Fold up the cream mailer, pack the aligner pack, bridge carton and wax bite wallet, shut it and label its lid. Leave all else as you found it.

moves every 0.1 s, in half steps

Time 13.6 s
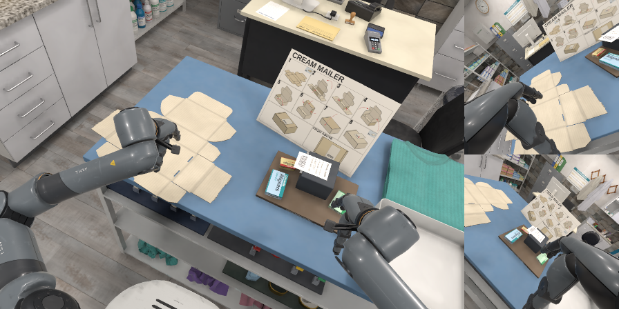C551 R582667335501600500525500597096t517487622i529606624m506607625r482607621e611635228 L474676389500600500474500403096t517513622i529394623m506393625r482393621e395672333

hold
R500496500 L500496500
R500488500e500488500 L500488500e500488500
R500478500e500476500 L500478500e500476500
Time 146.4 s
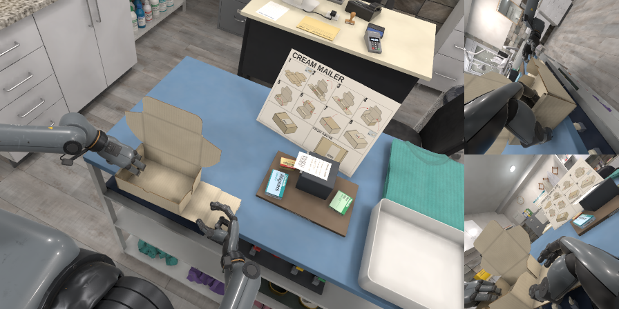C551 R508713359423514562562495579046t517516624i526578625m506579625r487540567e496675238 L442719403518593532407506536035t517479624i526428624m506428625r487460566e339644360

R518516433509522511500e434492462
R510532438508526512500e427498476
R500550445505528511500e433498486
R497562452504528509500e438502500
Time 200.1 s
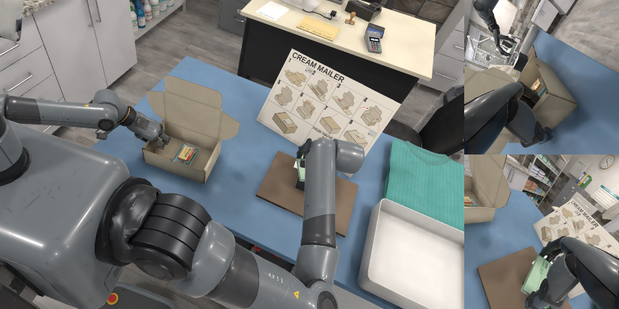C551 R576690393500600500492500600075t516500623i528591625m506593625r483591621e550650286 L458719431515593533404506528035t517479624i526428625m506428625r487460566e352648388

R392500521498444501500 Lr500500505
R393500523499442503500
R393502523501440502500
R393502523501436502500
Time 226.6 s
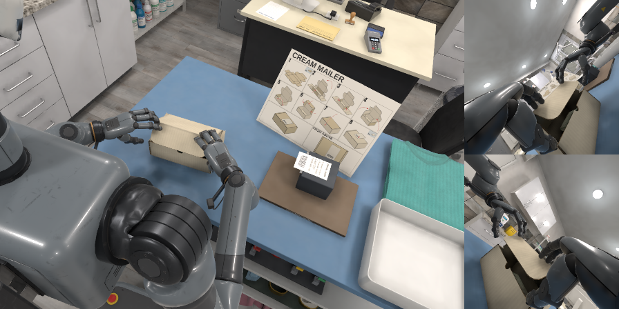C551 R502698408473566570458426553070t517504623i527590625m506591625r484590621e511677276 L455698422563566540434573483069t517496624i527410625m506411624r484410621e347674337

L501502502
R501502502499500498500m500495500
hold
Lm500500501
R501500502
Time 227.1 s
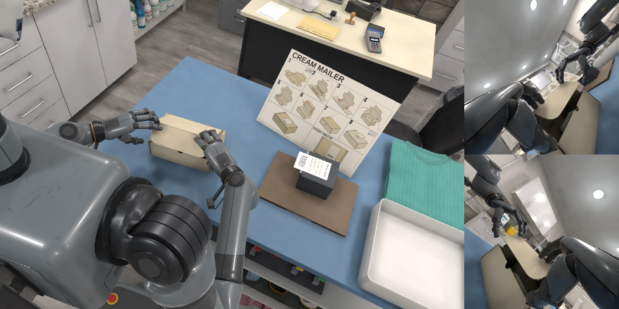C551 R502698408473566570457427553069t517504623i527590625m506590625r484590621e511677276 L455698422563566540434573483069t517496624i528410625m506411625r484410621e347673338

Lm500499500
hold
hold
hold
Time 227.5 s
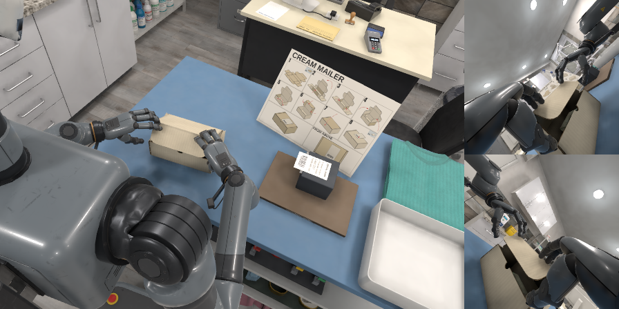C551 R502697408473566570457427553069t517504623i527590625m506589625r484590621e511677276 L455698422563566540434573483070t517496624i528410625m506410625r484410621e347673338

R500502493497502499500 L501498497499498503500
R499502488494504499500 L499496496496496505500
R499500491m500498499 L499496496e509506485
R499500496 Le499500496
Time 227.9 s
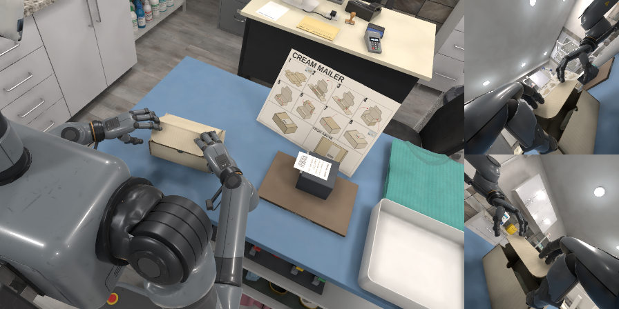C551 R502697406475568569458428555068t517504623i527590625m506587624r484590621e511676274 L455697421561568540433571481070t517496624i528410625m506410625r484410621e349674335

hold
Rm500502500
Rm500503501
hold
R499498498
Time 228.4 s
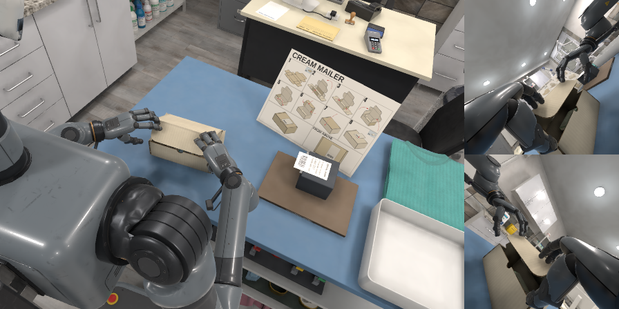C551 R502697406475568569458428555069t517504623i527590625m506590625r483591621e511676274 L455697421561568540433572481070t517496624i528410625m506409625r484410621e349674335

R498496497
R497496495
hold
Lm500501500
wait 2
L500500500
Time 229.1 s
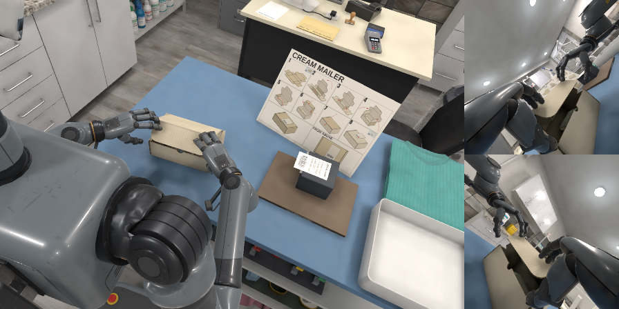C551 R502697405475568569457428555069t517504623i527590625m506590625r484590621e510676273 L455697421561568540433572481070t517496624i528410625m506409624r484410621e349674335

Re503506498 Lr500500501e502508496
R500498500e506514498 L500498500e506520491
Re505522497 Le509530489
Re506528498 Lr500501500e509536489
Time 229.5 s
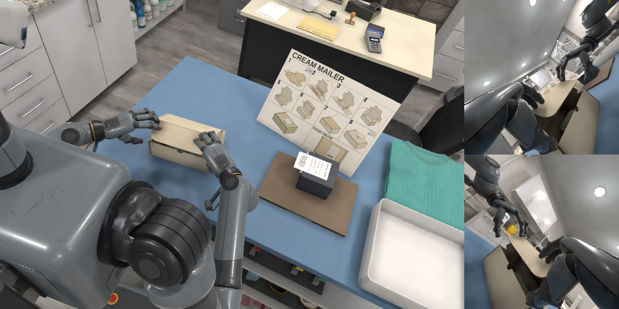C551 R502697405475568569458428555069t517504623i527590625m506590625r484590621e511679273 L455697421561568540433572481070t517496624i528410625m506410624r483409622e350678334

Re506532498 L500500500e511540491
Re506534498 Lr500501499e511542491
R502500499e504534499 Le510540493
Re504532499 L500502500e508536494
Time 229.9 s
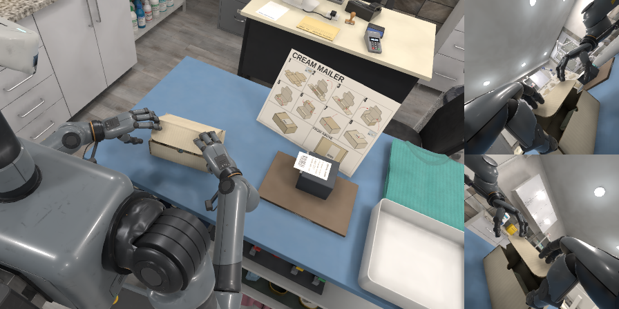C551 R502697405475568569458428555069t517504623i527590625m506590625r484590621e513686273 L455697421561568540433572481070t517496624i528410625m506410624r484410621e352687332

R500502500e504526502 Lr500501500e507530496
Re503518501
hold
hold
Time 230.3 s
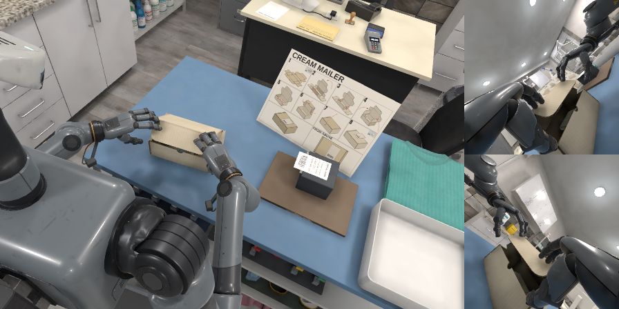C551 R502697405475568569458428555069t517504623i527590625m506590625r484590621e513690273 L455697421561568540433572481070t517496624i528410625m506410624r484410621e353692332

hold
hold
L503470498486488512500t500505500i500496500m500496500r500496501e567526468
L503438498473476520500t500507500i501493500m500492500r499494500e618540461
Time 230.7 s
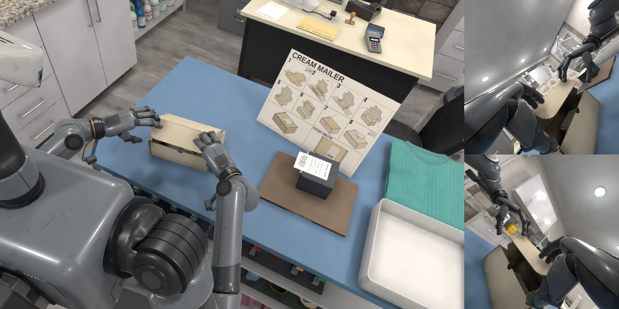C551 R501697405475568569457428555069t517504623i527590625m506590625r484590621e513690273 L455693421555574538431567472075t517499624i528408625m506408625r483408621e359694329

L502426496467468522500m500493500r499493500e602528495
L507430493465468523500m500497500r500496500e567516544
L521444503465468523500t500501500r500499500e556510588
L539462515465468523500e558498620
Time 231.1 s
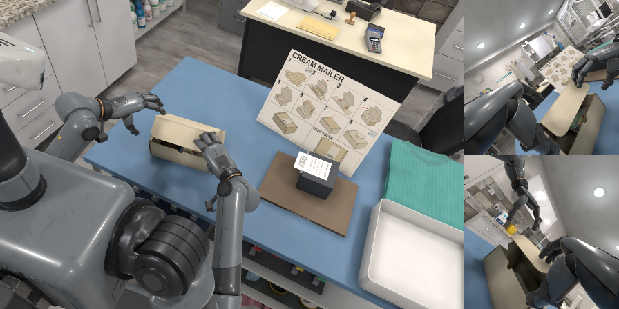C551 R502697405475568569458428555069t517504623i527590625m506590625r483591621e513690273 L458680420533590527432543441084t517503624i528403625m506403625r483403621e376698337

L557474525464468526500e566482636
R501502502498500501500 L569480529464468526500e574464641
Rr500499501 L573484531466468525500e577448634
L570486530465470523500e578434621
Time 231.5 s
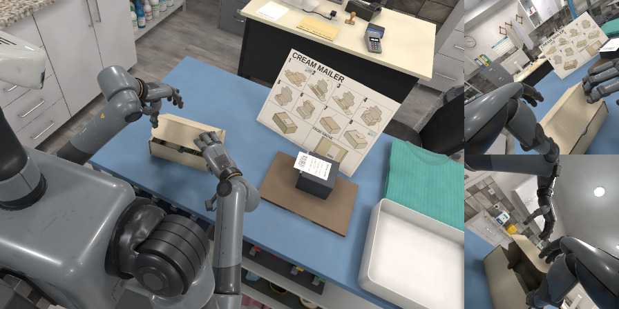C551 R502697405475568569458428555069t517504623i527590625m506590625r483592621e513690273 L472676426511599506444511418084t517503624i528403625m506403625r483403621e392691367

L568486530465470523500e577424602
Rr500497500 L561492527466468525500e572418584
L541510518466468525500e552430564
L519526511467472522500e530448542
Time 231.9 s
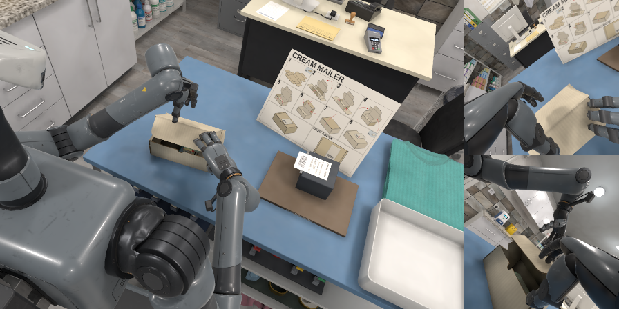C551 R502697405475568569458428555069t517504623i527590625m506590625r483592621e513690273 L483677430493598480467479408084t517503624i528403625m506403625r483403621e407674386

L503520505480482513500e512472521
Rr500496500 L499506503
hold
hold
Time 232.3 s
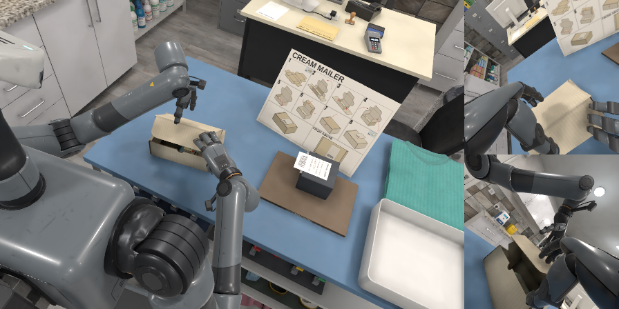C551 R502697405475568569458428555069t517504623i527590625m506590625r484590621e513690273 L483679430491596474473472408084t517503624i528403625m506403625r483403621e409671389

L498516497e485506503
L498532494502500499500t500496501i500502500m500501500r500501500e471508507
L497538492t500499500e467506508
L497536492502498499500t500497500i500501500r500502500e467502508
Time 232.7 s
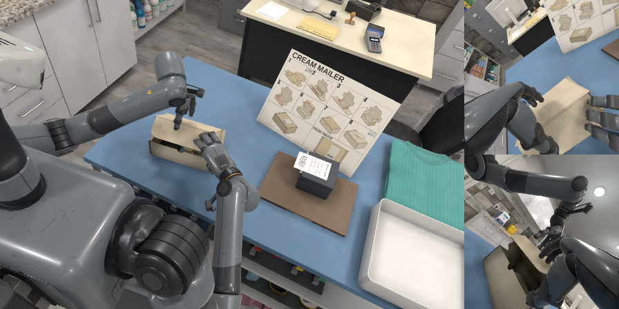C551 R502697405475568569458428555069t517504623i527590625m506590625r484590621e513690273 L482685429492596475473473408081t517501624i528405625m506404625r483404621e404672390

L499536491503498498500t500501499m500502500r500501500e468500509
R506498501 L499534491505500497500t500499500i500501500e467502508
R529478500 L497532488514500496500t500501500m500501500e466512499
R552460502497498499500 L495526484522498493500e465520490
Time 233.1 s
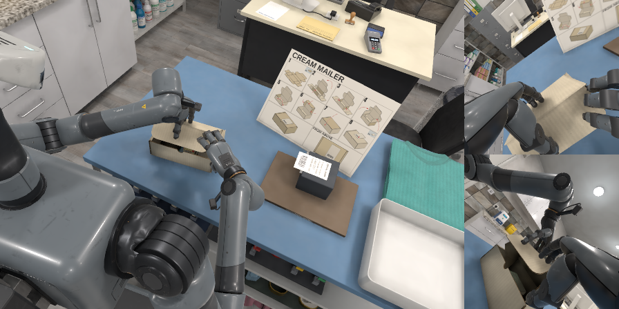C551 R506694405475568569458428556069t517504623i527590625m506590625r484588621e515690273 L482692427494598483473482405080t517501624i528406625m506405624r483405621e397673391

R549468523487490494500r500501500 L496518486514500496500e476516489
R537484552473482489500r500502500 L498508494504500499500i500499500
R529498577464476485500
R524506587461474485500
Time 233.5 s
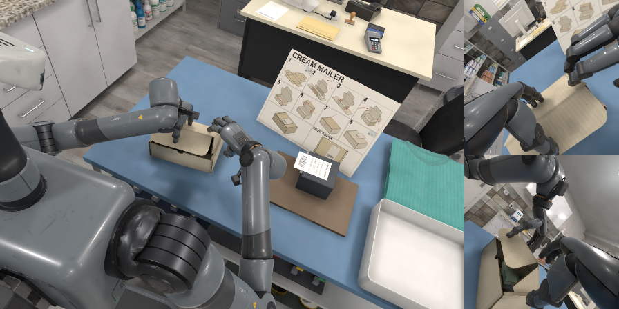C551 R513691414472581552446442561069t517504623i527590625m506590625r484589621e532686291 L481694426496599488473487405081t517502624i528405625m506405624r483405621e394675390

R522506588461474485500
R520504585460474483500
R515506584460474483500 Li500501500
R507508584463474484500
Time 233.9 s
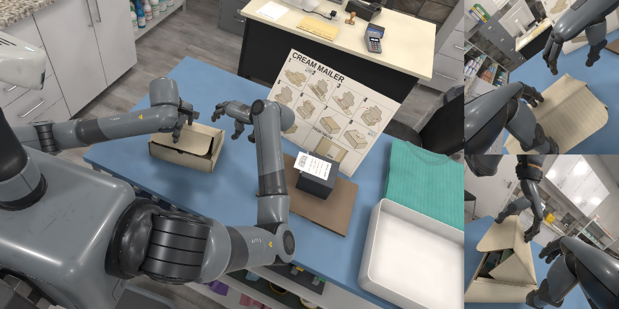C551 R519694435476596515426472561069t517504623i528590625m506590625r484590621e542672324 L482694426496599488473487405081t517502624i528405625m506405624r483405621e394675390

R490516579473476484500
R470524575482476483500
R454532569486476483500
R447534561489478483500
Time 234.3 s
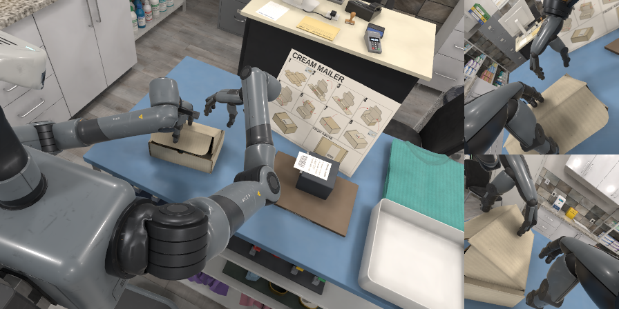C551 R512700450486599496414490549069t517504623i528590625m506590625r484590621e533658352 L482694426496599488473487405080t517502624i528405625m506405624r483405621e394675390

R457528543493484486500
R468520528496488491500 Li500501499m500501500
R477516520498492494500
R475518517498492494500
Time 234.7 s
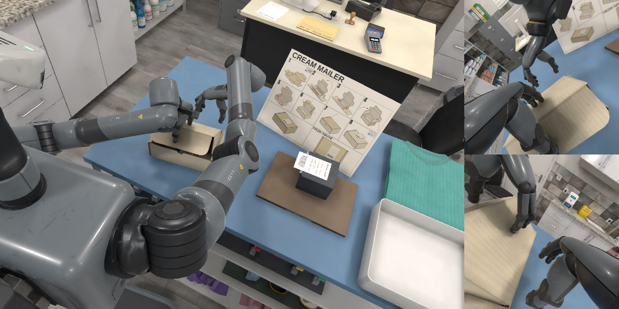C551 R506704456493599492409497541069t517504623i528590625m506590625r484590621e520649366 L481694426496599488473487405080t517502624i528406624m506405624r483405621e394675390

R471520514496490493500e427436546
R462526511e437450535 Li500500501
R449536507501500497500e475504502
R456534495e513540484 Li500500501
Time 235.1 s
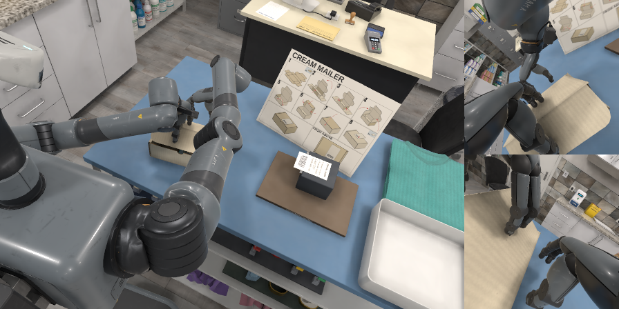C551 R498710458497599490408501538069t517504623i528590625m506590625r484590621e508642372 L481694426496599487473487405080t517502624i528405625m506405624r483405621e394675390

R481514489
R497504485
R497504485
R496502491
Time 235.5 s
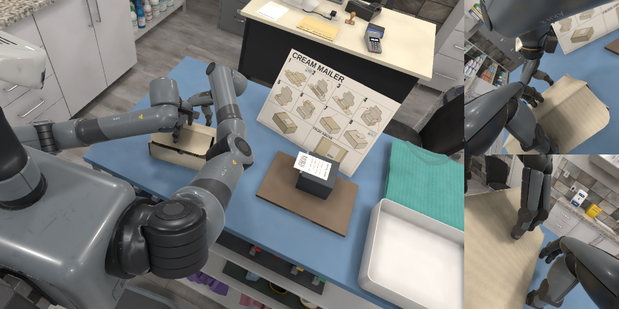C551 R495712455497599490408501538069t517504623i528590625m506590625r484590621e516650367 L482694426496599488473487405080t517502624i528405625m506405624r483405621e394674390

R497500495
hold
R502500499
hold
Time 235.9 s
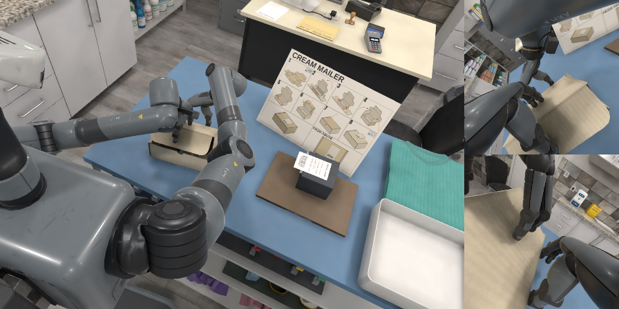C551 R495713454496599490408501538069t517504623i528590625m506590625r484590621e517651366 L481694426496599488473487405080t517502624i528405625m506405624r483405621e394674390

hold
L498504494511500498500t500497500i500503500m500503501r500503500
L499508491520498494500i500501500m500501500r500505500
L499510491522498493500t500494501i500503501m500502500r500505500
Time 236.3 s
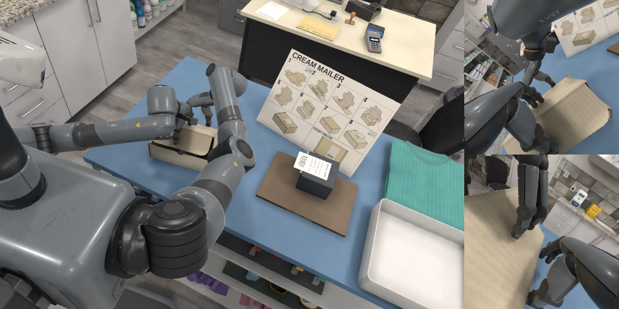C551 R495713454496599490408500538069t517504623i528590625m506590625r484590621e517651366 L481695425499600497473497404077t517500624i528406625m506406625r483408621e392676389

L501510494520500494500
L501508502518500495500t500495500i500504500m500503500r500503500
L501508504518500495500i500504500
L502508503516500495500
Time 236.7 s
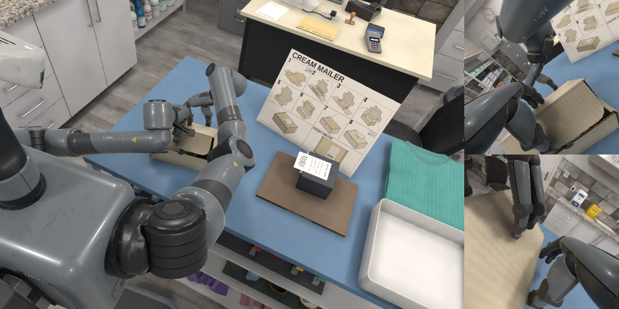C551 R495713454496599490408500538069t517504623i528590625m506590625r484590621e517651366 L482696426502599511473512404070t516495624i528410625m506409625r484412621e388677387

L502506503514500496500t500496500i500502500m500502500r500503500
L501506504514500496500t501496500i500503500m500503500
L499506503514500496500t501495500r500503500
L501504504514500496500i500503500m500503500r500503500
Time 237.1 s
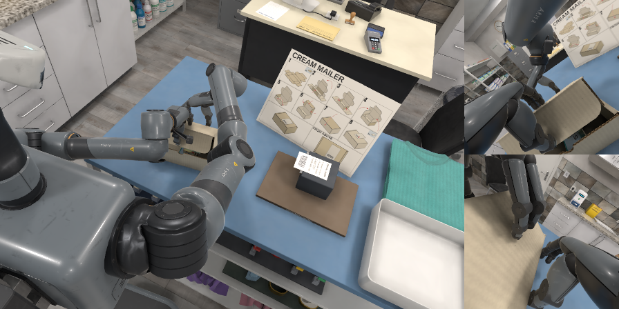C551 R495712454496599490408500538070t517504623i528590625m506590625r484590621e517650366 L482697427505598520473521406065t517493624i527412625m506411625r484414621e385678387

L501504504512498497500t500495500i500503500m500503500r500503500
Li500503500m500503500r500503500
L500504500504500499500t500495500i500503500m500503500r500503500
L498512497512500497500t500495500i500503500m500503500r500503500
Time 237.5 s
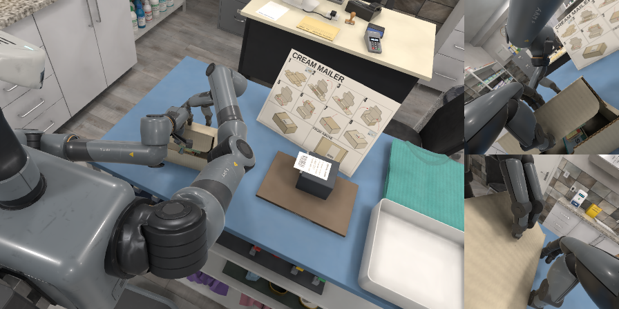C551 R495712454496599490408500538070t517504623i528590625m506590625r484590621e517650366 L482697427507596528474529408058t517490624i527415625m506415625r484418621e384678386

L496522491522500493500i500504500m500503500r500503500
L496526486522500493500t500495500m500503500r500501500
R504496499 L495526484512500497500t500497500e486506493
R531478503501502502500 L495518484492500503500t500499500i500501500m500501500e496502498
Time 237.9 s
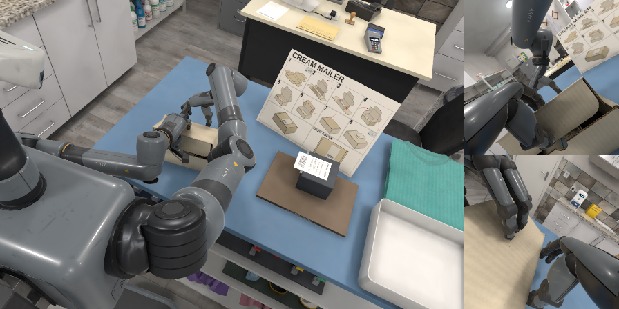C551 R496712454496599490408500538070t517504623i528590625m506590625r484590621e517650366 L481702425510592538475540412056t517488624i527416625m506416625r484419621e381680384

R562458502503504505500 L496510486476500507500t500501500i500499500m500499500r500499500e507502500
R579454486508510512500 L498506487468500509500t500502500i500498500m500498500r500498500
R584458468510514515500 L499506488464500511500t500503500i500498500m500499500r500497500
R587462457511516517500 L502504492464500511500t500504500i500498500m500499500r500497500
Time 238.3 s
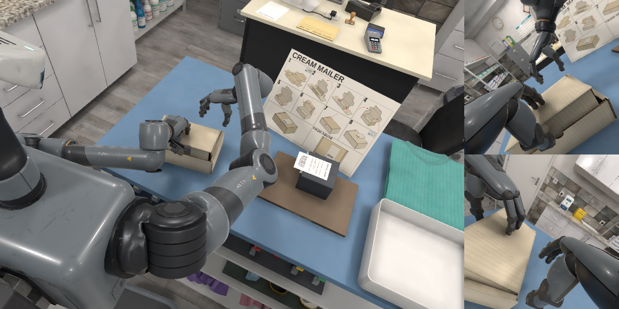C551 R512702450487599497411490545070t517504623i528590625m506590625r484590621e530652359 L481703422503599515474516405062t516491624i527413625m506412625r484416621e384680384

R584464457511518517500 L501504494466500510500t500505500i500497500m500498500r500496500
R580466454511518517500 L500504500465502509500t500503500
R573468452511518517500 L499506503465502509500
R557478445515518519500e549522410 L499512503472500509500i500501500
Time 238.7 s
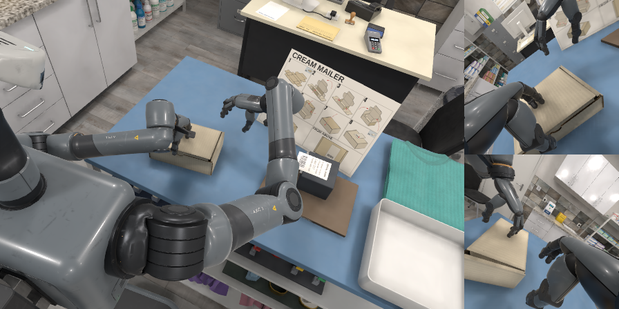C551 R527695442477597507419477554070t517504623i528590625m506590625r484590621e544657341 L480704421498600492473492404068t516494624i527410625m506408625r484413621e389680385

R541486439519520521500e541528396 L500516500480500506500
R530492430520520520500 L500512500489500502500
R521496424522520519500
R517498424523520521500 Li500502500
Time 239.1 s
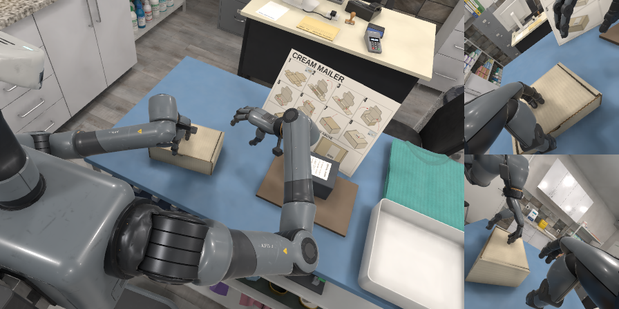C551 R534692427467590527433457560070t517504623i528590625m506590625r484590621e551664316 L480705421495599484473483405069t516494624i527410625m506408624r484413621e391679385

R518498426523520521500 Lm500502501
R520500425523522521500 Li500503500
R517500431520520520500 Lm500503501
R510500457513512513500
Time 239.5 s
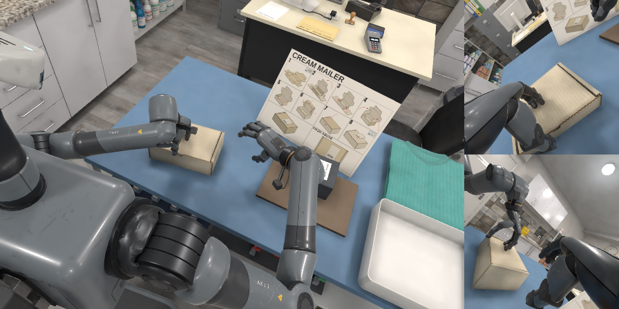C551 R538691410460578549451437560070t517504623i528590625m506590625r484590621e547671292 L480705421495599485473484405067t516494624i527413625m506408624r484413621e391679385

Li500500501
L500508500i500499500
Lm500503501
hold
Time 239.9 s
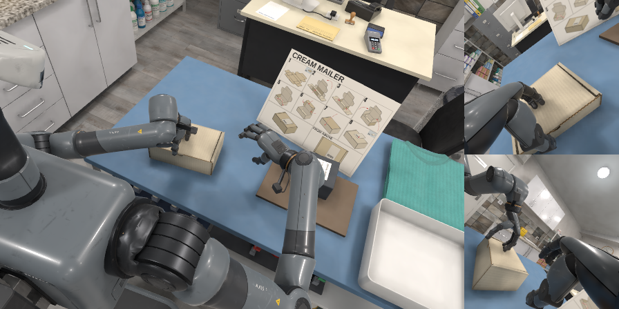C551 R538691410460577550452436560070t517504623i528590625m506590625r484590621e546672290 L481705421495599484473484405066t516494624i527413625m506410625r484413621e391679385

Li500498500
L499498498i500499500
L499484498
L500466500m500502500e506488513
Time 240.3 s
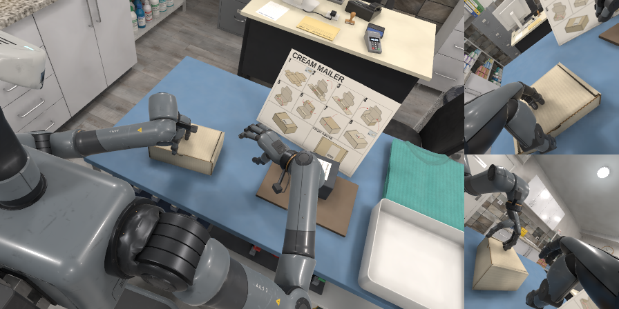C551 R538691410459577550452436560070t517504623i528590625m506590625r484590621e546672290 L480704420495598484473483405066t516494624i527412625m506411625r484413621e392679385

L500458500t500502500m500499500r500497500
L488458515496506501500t501496500i500503500m500506500r501506500
L470456541489518502500t501490500i499509500m500511500r501512500
R500500500 L456456560485528503500i499510499m500512499r501512500
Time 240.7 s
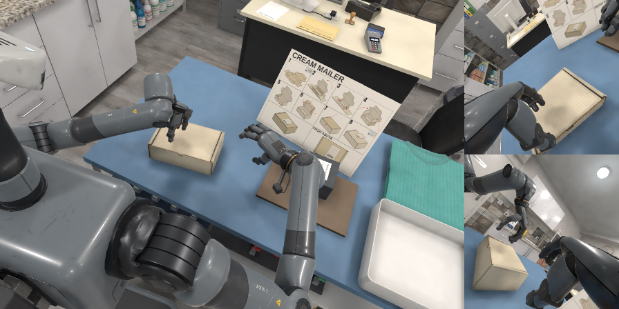C551 R538691410459577550452436560070t517504623i528590625m506590625r484590621e546672290 L476694426492597479465477409054t517488624i527418625m506419625r485421621e391675389

L455456566484530501500t500490499i499510499m500513499r501512500
L455456566484530501500t500490500i499511500m500513500r501512500
L454456564484530501500t500490500i499511500m500512500r501512500
L464466548488522501500t500491500i499511500m500506500r500505500
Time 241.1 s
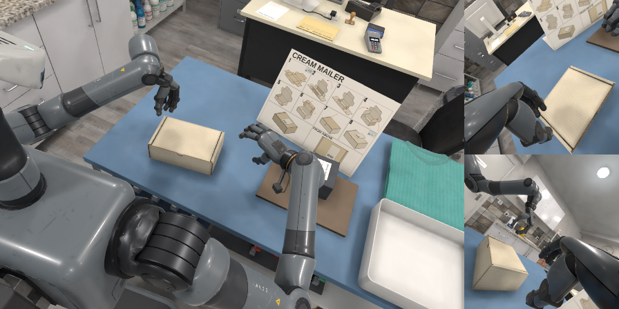C551 R538691410460577550452436560070t517504623i528590625m506590625r484590621e546672290 L466684440486594469446467423028t517477624i526431625m506435625r486435621e387668396

L484484523494510499500t500491500i499505500m500504500r500503500
Lt500496500i500505500m500502500
Lt500497500
Lt500498499m500502499r500501500
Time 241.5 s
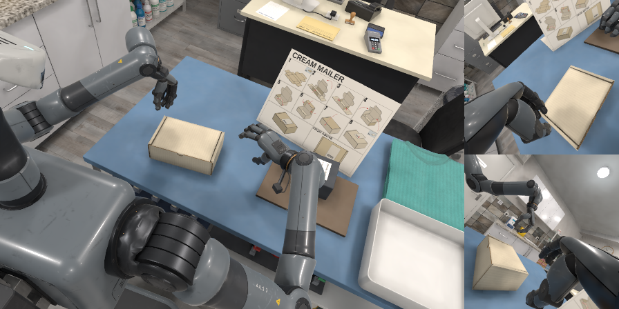C551 R538691410460577550452436560070t517504623i528590625m506590625r484590621e546672290 L465683441485594468444466424017t517471624i525437625m506437625r486437621e387666397

Rt500499500m500499500 Lt500494498i500503499m500502499
Rt500496500i501504500m500487497r501494499 Lt500491498i500505499m500503499
Rt500490500i501509500m500466482r502472491
Rt500486499i501513499m500461464r503454468 Li500503499
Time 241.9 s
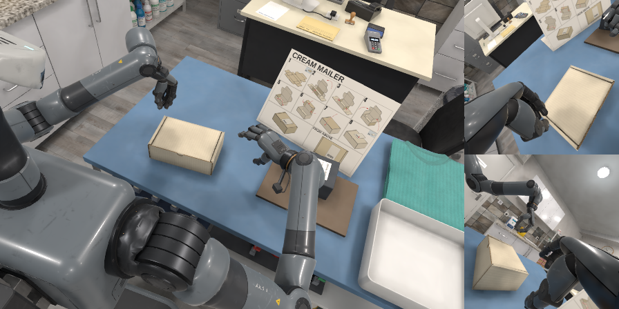C551 R538691410460577550452436560067t517497623i528597625m506564614r485570616e546672290 L465683441485594468444466424005t517462622i525442624m506440624r486437621e386666397

Rt500489499i501508500m500470460r503460454 Lt500497499
Rt500493499i500506499m500487473r501482460
Rr500496478
Rm500499494
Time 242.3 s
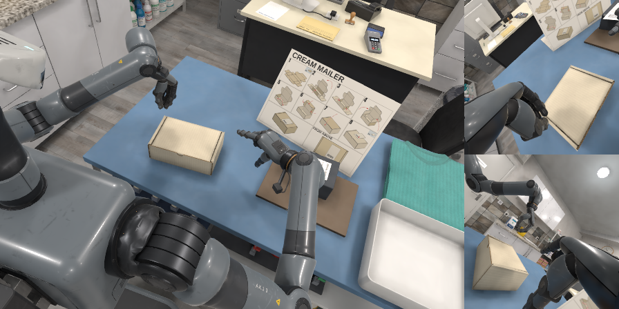C551 R538691410460577550452436560070t517487622i529605624m506544579r487540570e546672290 L465683441485594468444466424002t517460621i524443623m506440624r486437621e386666397

Rm500500495r500500496
Rr500500498 Lt499509503i500495502m500497501
R500500500
R502504503499500496500 Lt500507502
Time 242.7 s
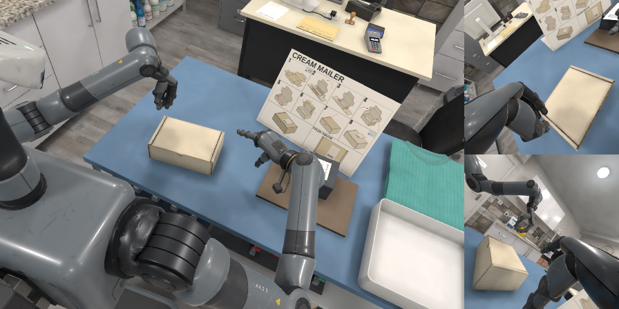C551 R538691410460577550452436560071t517487622i529605624m506544575r487540567e546672290 L465683441485594468444466424011t517466623i525439625m506438624r486437621e386666397

R508512509499502488500
R516518513498504479500
R524522518496506469500
R532526520497506459500e512486511
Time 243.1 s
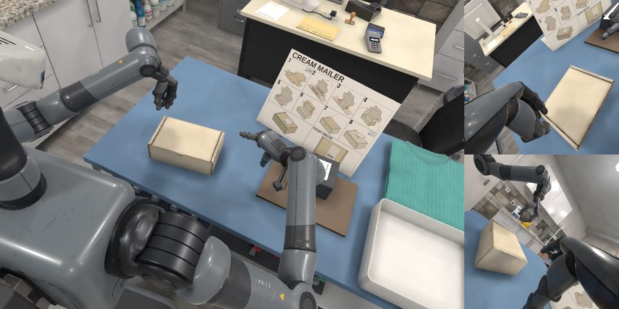C551 R543696414477584549442447562071t517487622i529606624m506544575r487540567e548670291 L465683441485594468444466424014t517468623i525438625m506437625r486437621e386666397

R539530520499504451500e512486511
R547530517500500438500e515480509
R554530510499494426500
R557524503499488419500
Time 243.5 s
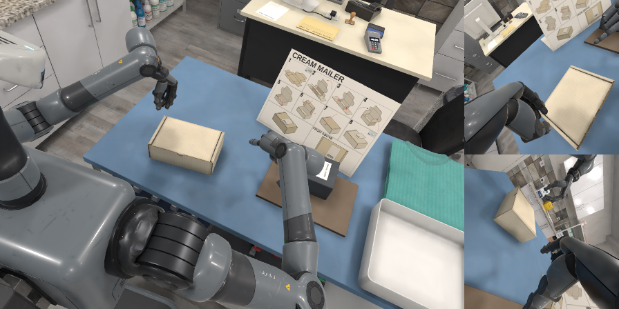C551 R555703417518585549422482561071t517487622i529606624m506544575r487540567e551666294 L465683441485594468444466424014t517468623i525438625m506437625r486437621e386666397

R559518495498480413500
R559508492496474407500e526454495
R557496491496472407500e526450495
R548484492496470411500e520454494
